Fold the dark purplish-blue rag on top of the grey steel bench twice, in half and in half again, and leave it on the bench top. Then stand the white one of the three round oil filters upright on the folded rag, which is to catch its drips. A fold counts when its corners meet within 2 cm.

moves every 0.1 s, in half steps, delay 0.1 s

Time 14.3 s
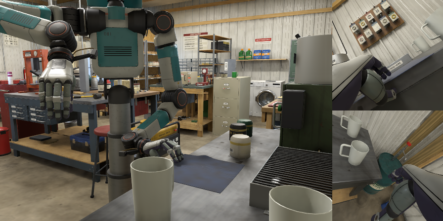C509 R436528414500600500521500402093t515490622i521603619m504605623r487605619l472601598e354455460 L505583465559561447448579532034t515477622i521428623m504428623r488428620l473427607e510538556

L500478502
L500474502
L502482500
hold
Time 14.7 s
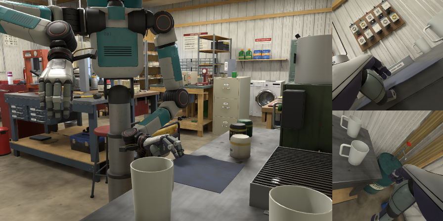C509 R436528414500600500521500402093t515490622i521603619m504605623r487605619l472601598e354455460 L505579465559561447448579533034t515477622i521428623m504428623r488428620l473427607e512537558

hold
hold
Lt500493501i501503500m500495500r500494501l501494499
Lt501490499i501507499
Lt501489499m500495500r500494500l501494499
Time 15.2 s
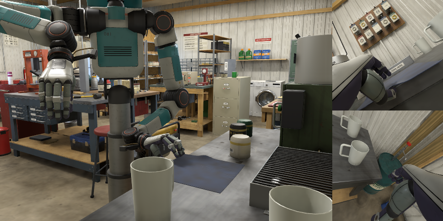C509 R436528414500600500521500402093t515490622i521603619m504605623r487605619l472601598e354455460 L505579465559561447448579533031t515473622i522431623m504424623r488423620l474423607e512537558

Lt501487498i500507499m500495501r500496500l500496499
L500498500t501487497i500507498m500494500r500496499
Lt500487497i500507498r500495500
Lt500487497i500506498m500496500r500495499l500501500
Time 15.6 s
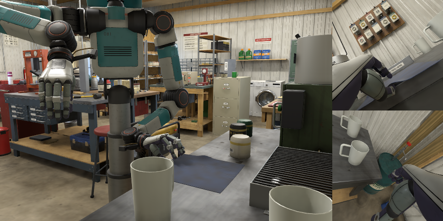C509 R436528414500600500521500402093t515490622i521603619m504605623r487605619l472601598e354455460 L504579465558561447448579533024t516468622i522440621m504418623r488418620l474419606e511537558

Lt499487496i499506498m500496500r500495500
Li499505498
Li499505499r500498500
Li500504499l501501500
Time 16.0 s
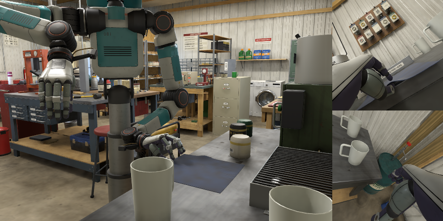C509 R436528414500600500521500402093t515490622i521603619m504605623r487605619l472601598e354455460 L504579465558561447447578533020t515465622i521447618m504414623r488413620l474421606e511537558

Li500504499
L509498496500500500500t500489497i500505498
L516494493506502512500i500505498
L523488489513506526500i499505498
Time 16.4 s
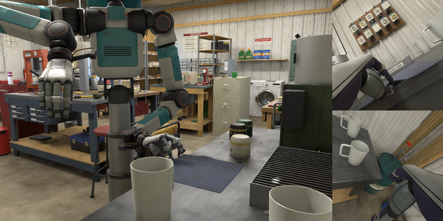C509 R436528414500600500521500402093t515490622i521603619m504605623r487605619l472601598e354455460 L504579465555565448445576535018t514466622i521452617m504414623r488413620l474421606e512537559

L529486488515508532500i499505498
L530486484513506532500t500489497i499505498
L532488485513506532500e548484507
L533488483515506532500i500502499
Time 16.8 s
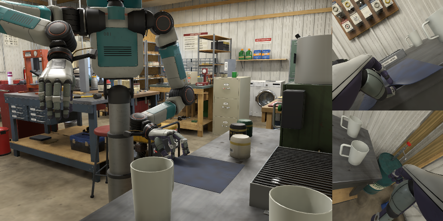C509 R436528415500600500521500402093t515490622i521603619m504605623r487605619l472601598e354455460 L507577464533582454430554546022t515473624i520458615m504414623r488413620l475421606e521534563

L533486483515508532500t500483495
L533486483514508530500
L533486483514508530500t500482496
L524492485517510533500
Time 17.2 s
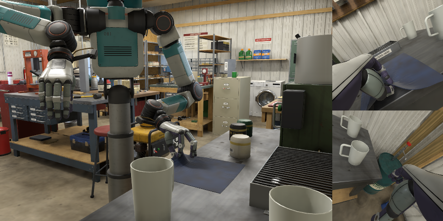C509 R436528414500600500521500402093t515490622i521603619m504605623r487605619l472601598e354455460 L512575461509592463422530555016t513466623i520456615m504414623r488413620l475421606e531531564

L524490485517512531500t501493498
L524492485517512531500e557470485
L526494486517512531500e558466481
L526494486517512533500
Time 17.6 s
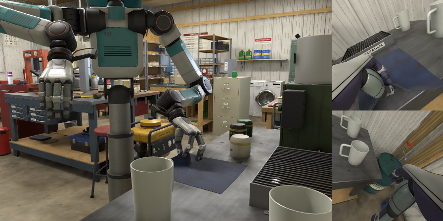C509 R436528414500600500521500402093t515490622i521603619m504605623r487605619l472601598e354455460 L517574458484596475424504564016t513466623i520456615m504414623r488413620l475421606e542524560

L526496486517510531500
L528496484516510528500
L540492477513506522500
L555488468511502513500
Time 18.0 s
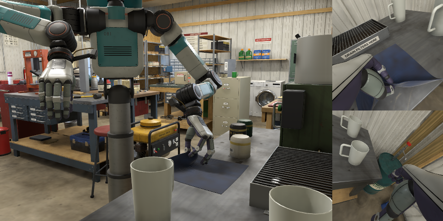C509 R436528414500600500521500402093t515490622i521603619m504605623r487605619l472601598e354455460 L523573454463592488430481568016t513466623i520456615m504414623r488413620l475421606e551518555

L560478463514496503500
L562468461517488496500
L555464466519482490500
L546468472520480486500
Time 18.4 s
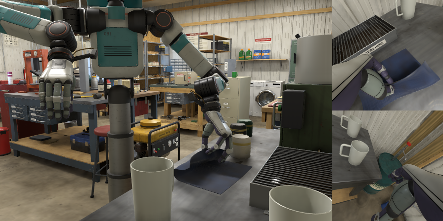C509 R436528414500600500521500402093t515490622i521603619m504605623r487605619l472601598e354455460 L536567446465594496424474560016t513466623i520456615m504414623r488413620l475421606e554514544

L541486475515484487500
L538506476509488488500
L533524481502494490500
L528532484496498491500e498500491
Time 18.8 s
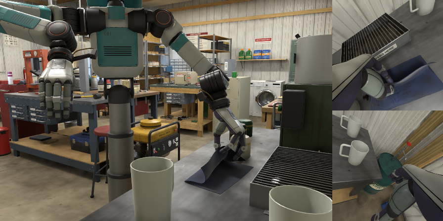C509 R436528414500600500521500402093t515490622i521603619m504605623r487605619l472601598e354455460 L545568441473596501417477551016t513466623i520456615m504414623r488413620l475421606e552514536

L519536490494500492500
L510534494494500492500
L493532503
L484526509499500498500
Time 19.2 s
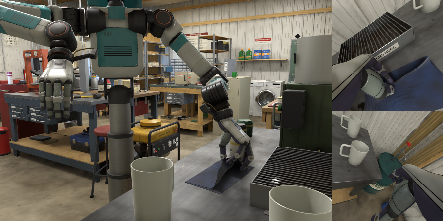C509 R436528414500600500521500402093t515490622i521603619m504605623r487605619l472601598e354455460 L547575440478597497416482551016t513466623i520456615m504414623r488413620l475421606e551516536

L488514509
hold
hold
hold
hold
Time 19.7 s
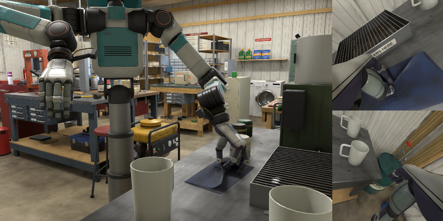C509 R436528414500600500521500402093t515490622i521603619m504605623r487605619l472601598e354455460 L546577441478598497416483552016t513466623i520456615m504414623r488413620l475421606e550517537

Lt502509499i501479507m500516500r500515500l498506502
Lt502515498i501464508m500512500r500513500l498503502
Lt503520498i501461506m500506500r500507500l499499501
Lt501515499i500477501m500494499r500496499l500493499
Lt500511501i500490500m500490500r500491500l500490498
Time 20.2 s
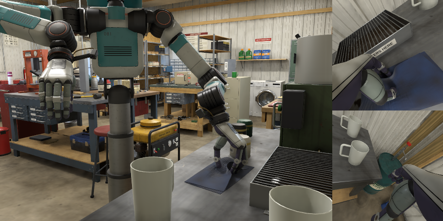C509 R436528414500600500521500402093t515490622i521603619m504605623r487605619l472601598e354455460 L546577441478598497416483552044t516482621i521420623m504425623r487424620l473423607e550517537

Lt499509501i500495500m500489500r500489500l500491498
Lt499509501i500494500m500490500r500489500l500492498
Lr500493500l500494498
Lt500503500
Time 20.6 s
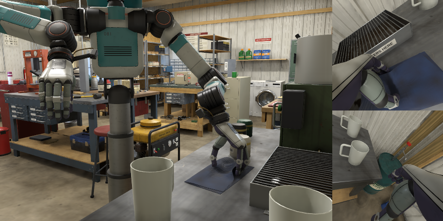C509 R436528414500600500521500402093t515490622i521603619m504605623r487605619l472601598e354455460 L546577441478598497416483552066t515493622i521412623m504412623r487411620l473412605e550517537

hold
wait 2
L500498500
L507486497
L512472494500502500500
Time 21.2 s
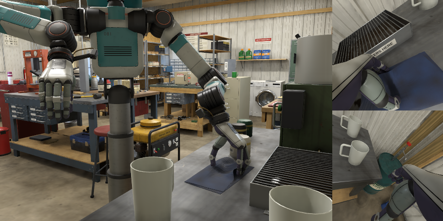C509 R436528414500600500521500402093t515490622i521603619m504605623r487605619l472601598e354455460 L546577441478598497416483552070t515495622i521410623m504410623r487410620l473410604e550516537

L509474498499514498500
L503486503497526495500
L501492506497534495500
L499494506497536495500
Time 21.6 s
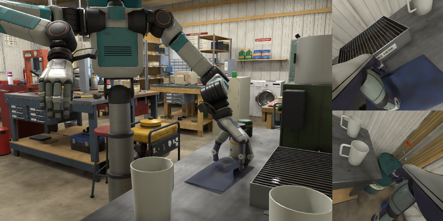C509 R436528414500600500521500402093t515490622i521603619m504605623r487605619l472601598e354455460 L547572441481598498423486563070t515495622i521410623m504410623r487410620l473410604e554513539

L499496506495536495500
L496496507495536495500
L498496508497536493500
L498498508497536493500
